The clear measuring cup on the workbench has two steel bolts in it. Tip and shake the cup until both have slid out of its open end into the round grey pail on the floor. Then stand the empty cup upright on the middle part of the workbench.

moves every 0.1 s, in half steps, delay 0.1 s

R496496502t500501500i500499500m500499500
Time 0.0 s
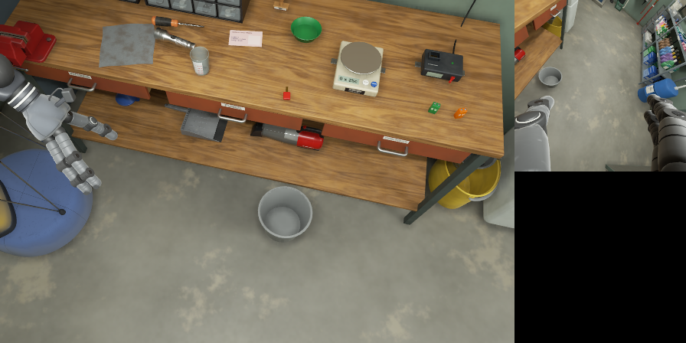C565 R411706353561573468502459409152t500408677i515590678m485590678e352650487

R501500506500498500500t500509500i500491500m500491500e495494503
R507506517501494497500t500512500i500488500m500488500e480476506
R515516533503490496500t500511500i500489500m500489500e479478507
R524524549503486494500t500509499i500490499m500490499e485498510
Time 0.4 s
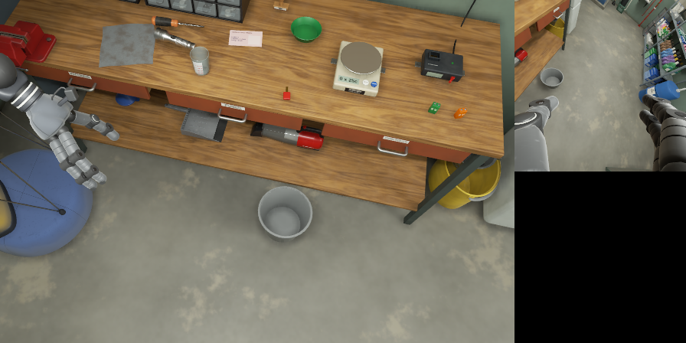C565 R412707355562573470504459409143t500416677i515582679m485582679e350647487

R533534562505480493500t500507500i500489500m500489500e481486508
R538542575507476492500t500506500i500489500m500489500e479474502
R534544581510472493500t500506500i500489500m500489500e480458492
R532546585510472493500t500507500i500491500m500491500e482448483
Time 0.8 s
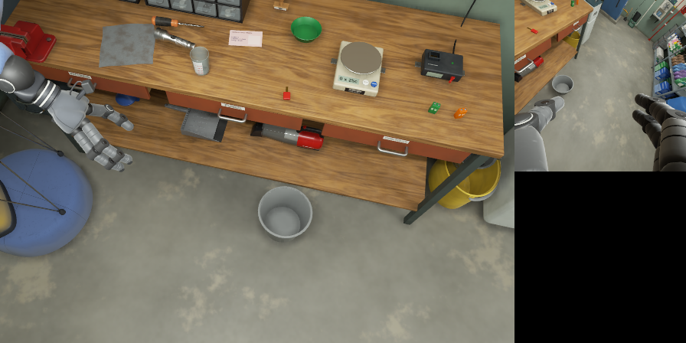C565 R421716370569570483516462409118t500427677i515567678m485567678e345643489

R525548586511472492500t500507500i500496500m500496500e480426467
R520548589512470493500t500508500i500497500m500497500e485416451
R513548588512470493500t500499500i500497500m500497500e494416438
R507548589513470495500t500510501i500487500m500487500e507426428
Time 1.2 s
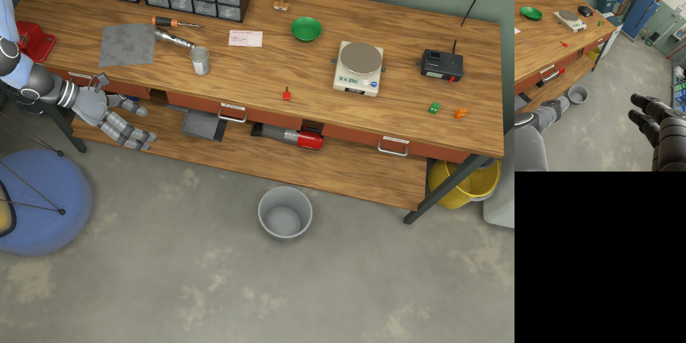C565 R427727389574567503534467412103t500436677i515561678m485561678e340629484

R501548592514468497500t500503500i500499500m500499500e518430418
R497550592514468497500t500507500i500497500m500497500e531446413
R496550590515468499500t500499499i500506500m500506500e540448404
R499550591513468500500e551470409
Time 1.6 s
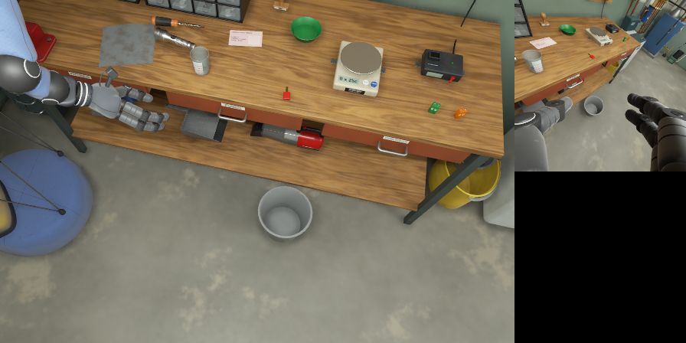C565 R428737406573564522549473417093t500440677i515556678m485556678e341615470

R500548590514468501500e561502427
R501550592514468501500e565516434
R504552593515468503500e568506410
R509548590515468503500e569514413
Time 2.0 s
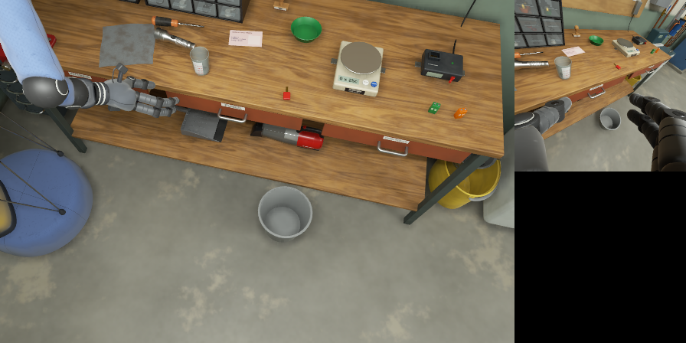C565 R429748426566561544566480428098t500439677i515559678m485559678e350612456

R510548587516466505500e570538440
R512550591514466506500e568558466
R515550592513468507500e562564476
R515548587513468507500e562550454
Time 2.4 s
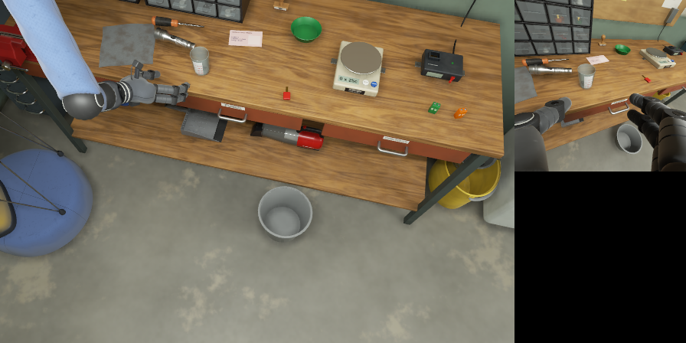C565 R432760449549557565583490446098t500439677i515559678m485559678e363618445

R514544578513472507500e558542440
R514534565510476506500e550544458
R510528549507480505500
R506520537505486504500
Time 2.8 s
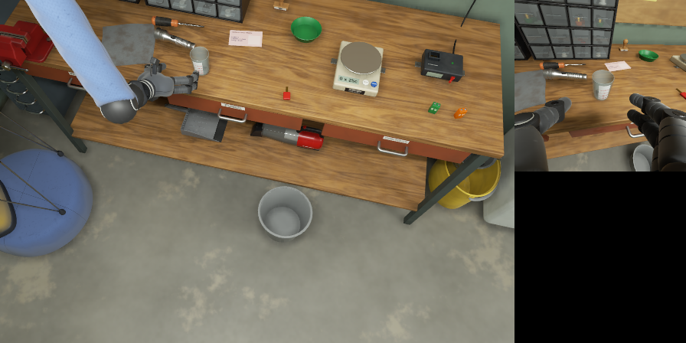C565 R435769463535554577592497460098t500439677i515560678m485560678e373626437

R501510522503492501500
R498500508
R497496499500500500500
R497496499
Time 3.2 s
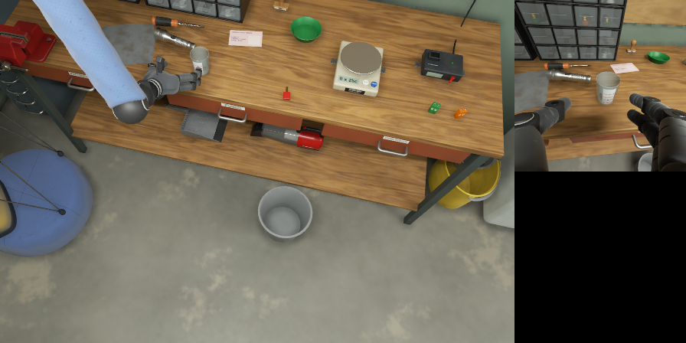C565 R436772469528553580594500467098t500439677i515560678m485560678e376631437

hold
hold
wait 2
R496494500
hold
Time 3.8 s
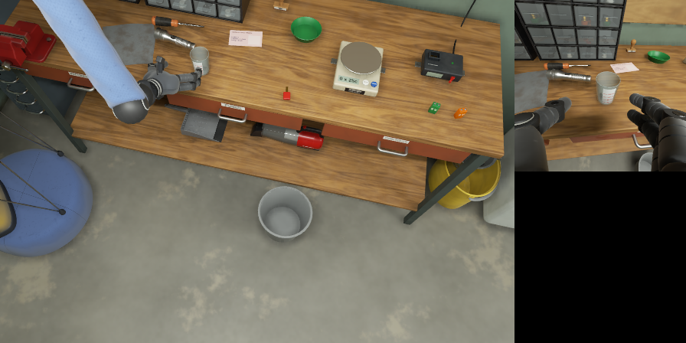C565 R436772469528553580594500467098t500439677i515560678m485560678e375631437

hold
R496496502
hold
R498498501t500505500i500496500m500496500
R506502508t500506500
R517508518i500496500m500496500
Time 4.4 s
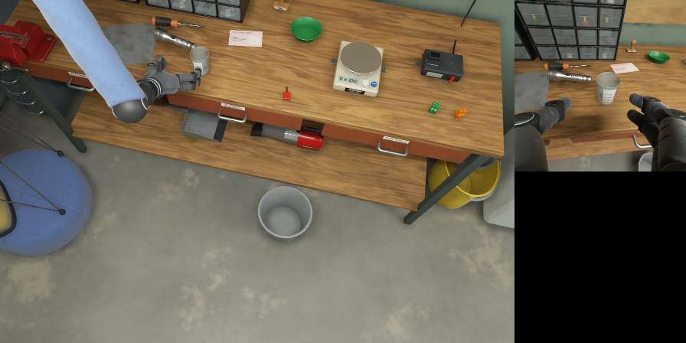C565 R436772469528553580594500467097t500439677i515559678m485559678e375630437

R527518533i500496500m500496500
R535528545i500496500m500496500
R536534555t500501500i500495500m500495500
R531536558t500504500i500495500m500495500e508558545
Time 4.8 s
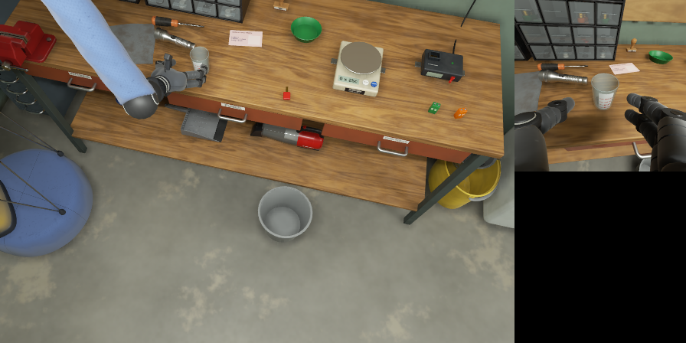C565 R441776475528553580594500467087t500444677i515554678m485554678e377636441

R521530552499500498500t500504500i500495500m500495500e504556550
R514524543t500505500i500495500m500495500e501546545
R508516532t500505500i500495500m500495500e501536531
R504514525t500505500i500495500m500495500e501532524
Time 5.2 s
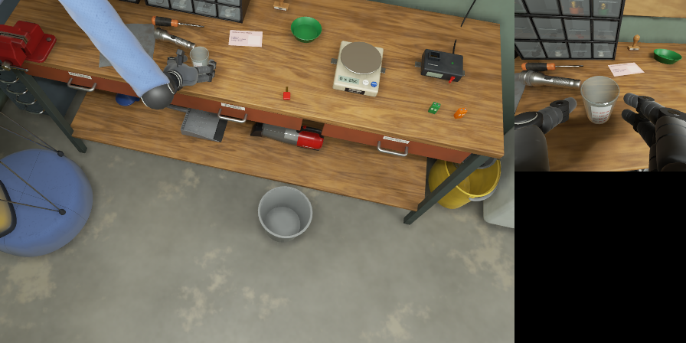C565 R447783486527553580595500468078t500448677i515549678m485549678e377644451

Rt500505500i500495500m500495500
R498500505t500505500i500495500m500495500
Rt500505500i500495500m500495500
Rt500505500i500495500m500495500
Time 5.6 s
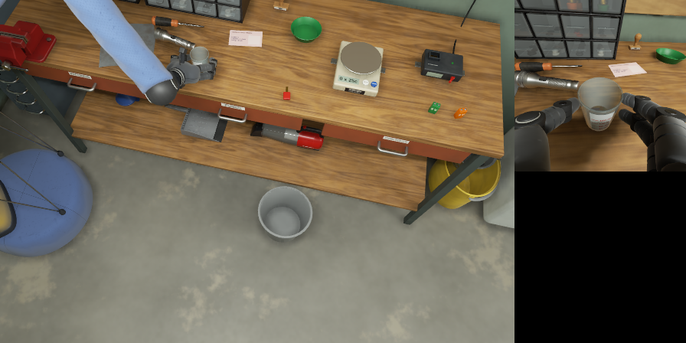C565 R448785490528553580595500467066t500454677i515543678m485543678e376647454

Rt500505500i500495500m500495500
Rt500500499i500500499m500494500
Rt500499500m500494500
Rt500503499i500497499m500498499
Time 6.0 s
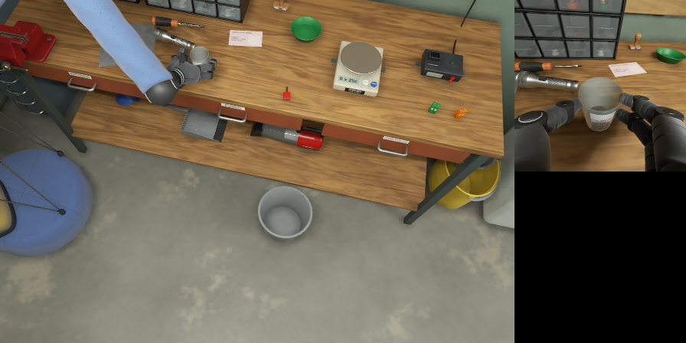C565 R448786490528553580594500467060t500457677i515541679m485538678e376647454

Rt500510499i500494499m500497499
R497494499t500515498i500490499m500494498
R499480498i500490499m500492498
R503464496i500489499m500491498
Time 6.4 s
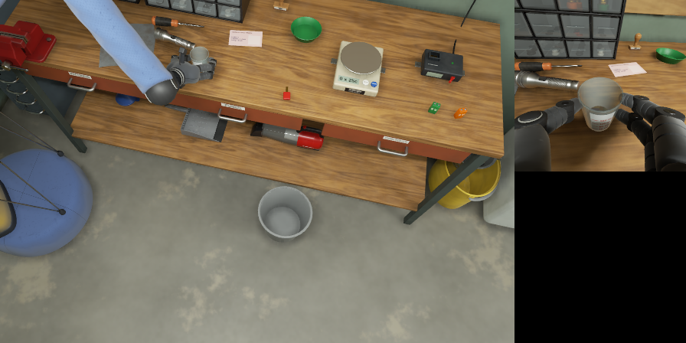C565 R448785490528553580594500467058t500458677i515541678m485537678e376647454

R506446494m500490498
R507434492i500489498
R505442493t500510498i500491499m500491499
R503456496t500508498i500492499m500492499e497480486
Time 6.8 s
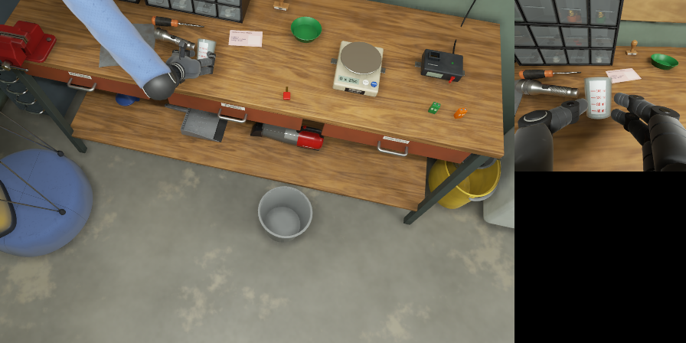C565 R450776488528553580594500467038t500469675i515531677m485529676e373641454

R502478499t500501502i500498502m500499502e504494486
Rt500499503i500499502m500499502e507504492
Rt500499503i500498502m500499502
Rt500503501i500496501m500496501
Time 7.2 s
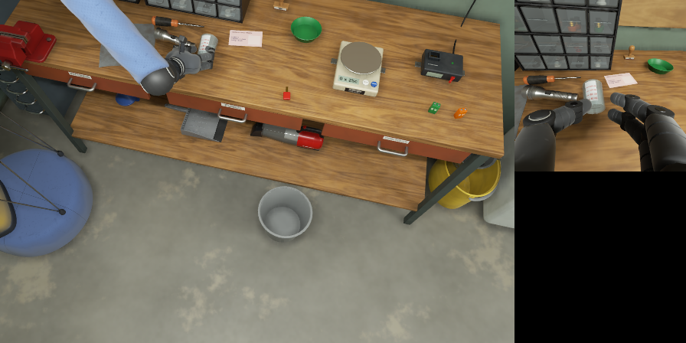C565 R451771488528553580594500467028t500474675i515526677m485524677e372637453

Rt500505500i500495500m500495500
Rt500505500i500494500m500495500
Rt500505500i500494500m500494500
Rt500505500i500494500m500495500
